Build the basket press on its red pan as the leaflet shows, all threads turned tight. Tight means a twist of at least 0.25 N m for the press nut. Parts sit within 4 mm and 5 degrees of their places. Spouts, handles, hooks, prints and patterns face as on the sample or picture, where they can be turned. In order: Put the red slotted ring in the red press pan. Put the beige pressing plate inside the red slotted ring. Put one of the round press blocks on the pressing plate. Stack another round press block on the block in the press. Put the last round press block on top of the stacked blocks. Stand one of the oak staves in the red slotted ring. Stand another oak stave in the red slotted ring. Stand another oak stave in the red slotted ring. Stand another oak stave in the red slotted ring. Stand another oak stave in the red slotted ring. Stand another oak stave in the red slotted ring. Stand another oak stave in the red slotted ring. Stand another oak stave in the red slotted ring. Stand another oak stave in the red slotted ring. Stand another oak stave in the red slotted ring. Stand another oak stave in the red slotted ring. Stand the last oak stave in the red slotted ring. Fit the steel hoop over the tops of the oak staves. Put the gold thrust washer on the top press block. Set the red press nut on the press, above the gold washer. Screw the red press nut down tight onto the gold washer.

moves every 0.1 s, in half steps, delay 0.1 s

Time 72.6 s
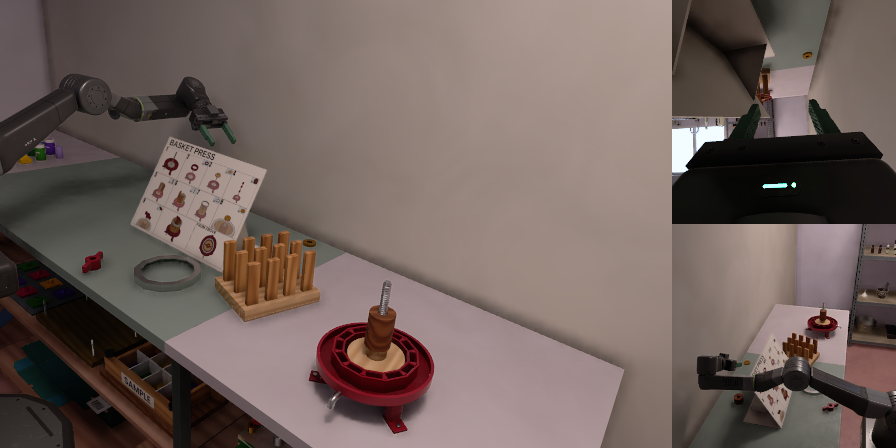C522 R422597635560556443569500572070e335562594

R488578505
R492592501500498500500
R496600498
R498602500
R498602500502498500500
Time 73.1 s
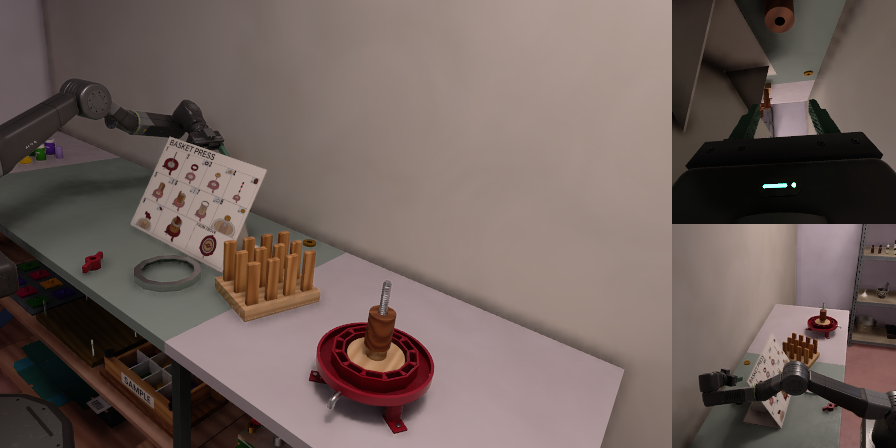C522 R420615637560556443568500573070e334566597

R498594498
R498576498
R500562498
R500540498
R500524498
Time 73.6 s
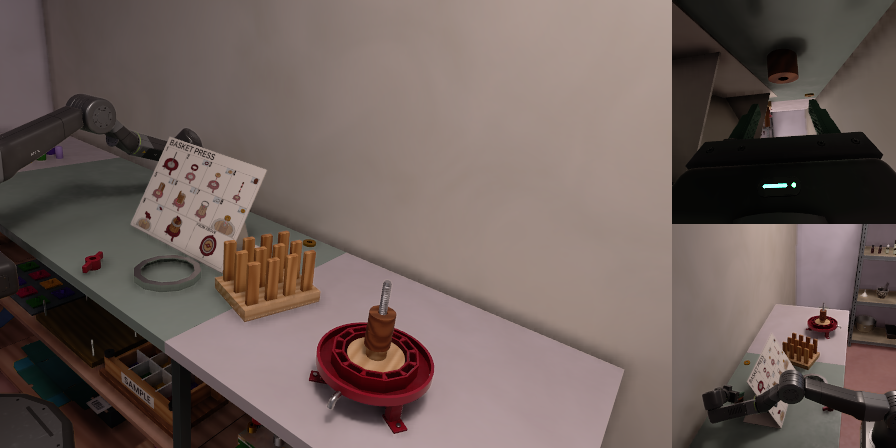C522 R419641637561556444568500573070e335577599

R500510498
hold
hold
hold
hold
R502506496
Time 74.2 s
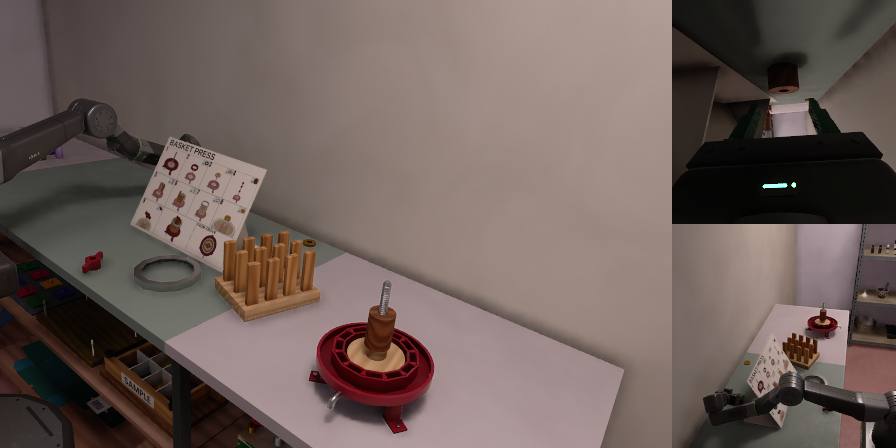C522 R420645637561556444568500573070e336579600

R507516491
R513530487
R517536485
R515534485
R511528487500500500460
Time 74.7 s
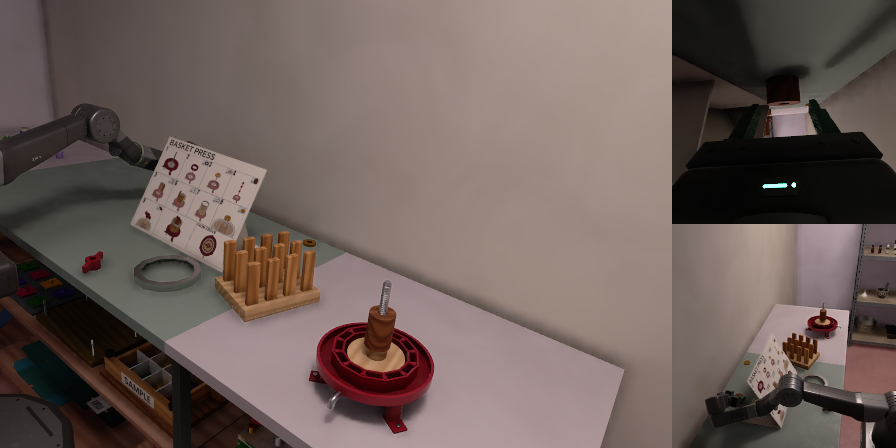C522 R423652635561556444568500573070e337582600

R507520489500498500460
R505514492500498500460
R502506494500500500460
R500502498500500500460
R498502498500500500490
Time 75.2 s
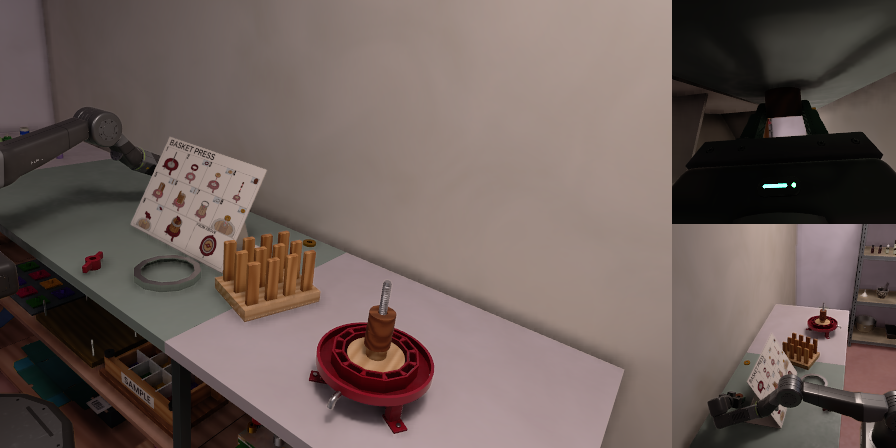C522 R424656633561556444567500574049e339585599

R498502498500500502490
R498502498500500502490
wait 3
R500488498
R500472498
R500440498
R498416498
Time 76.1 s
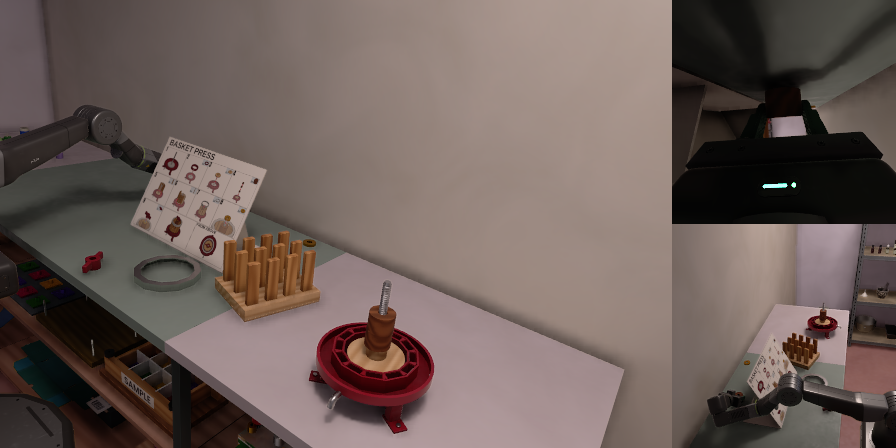C522 R424653633561556444567500574049e339583599

R498398498
R500392496
R502388496
R502386494500498500500
R502386494
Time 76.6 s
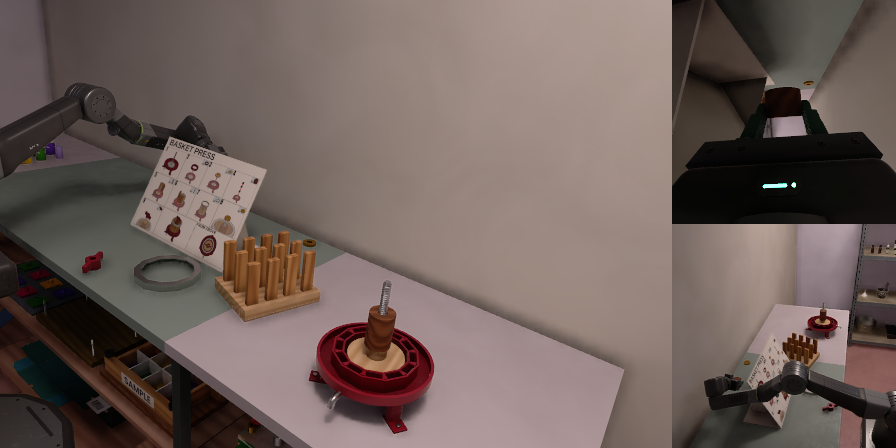C522 R425625633561556444567500574049e337568595

R503386492
R505390492
R505388490500498498500
R507388485
R511388481
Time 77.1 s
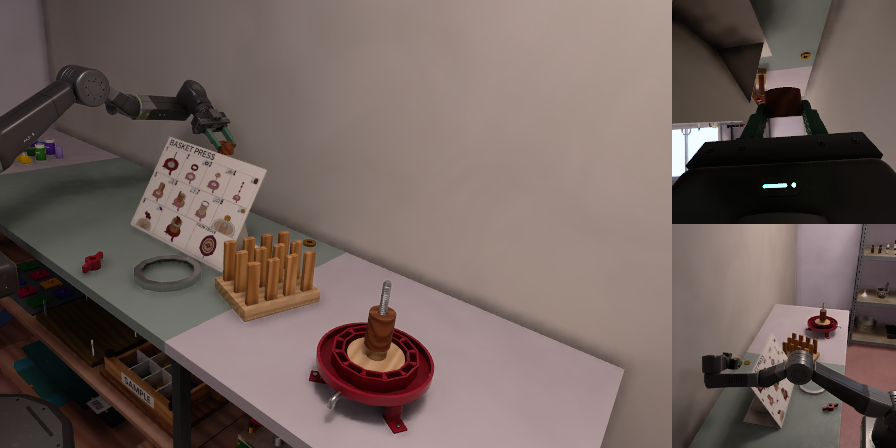C522 R426595631562556445566500575049e335556591

R516396475
R520408468500498500500
R523432460
R528458452
R531490431
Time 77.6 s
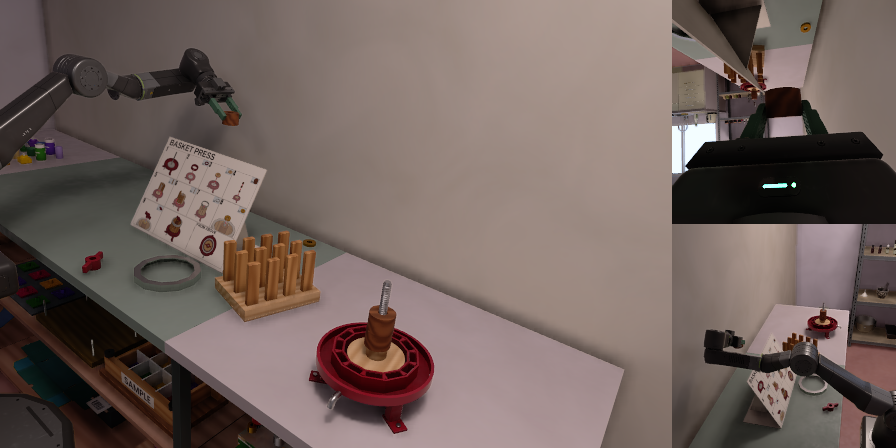C522 R431572623563556446565500576049e337548585

R529508413
R522514398500498500500
R516516392
R511516391
R509518391
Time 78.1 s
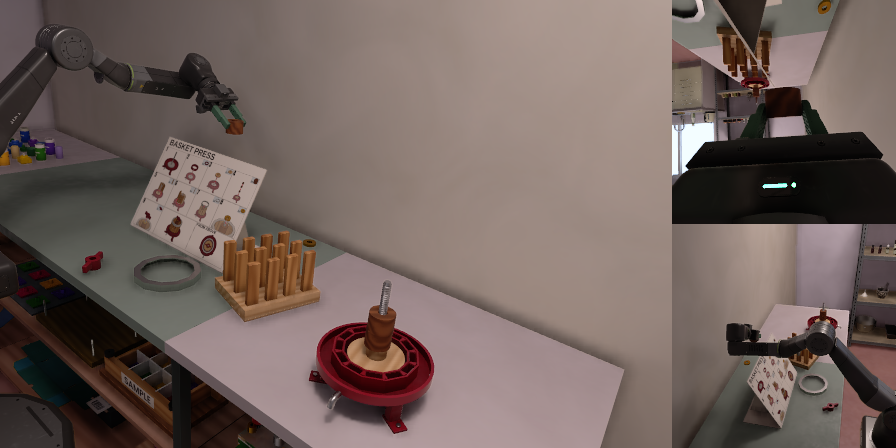C522 R438575599563556447564500577049e337530569

R507518389500498500500
R505516389
R503516389
R503516391
R503516391500500500500
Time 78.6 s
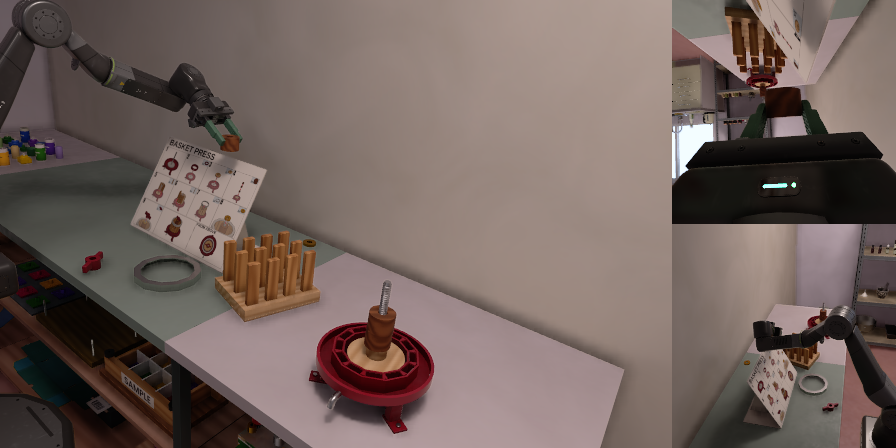C522 R440580570564556447563500577049e334517551

R501516390500498500500
R499516390
R499516390
R499516392
R499516392500498500500
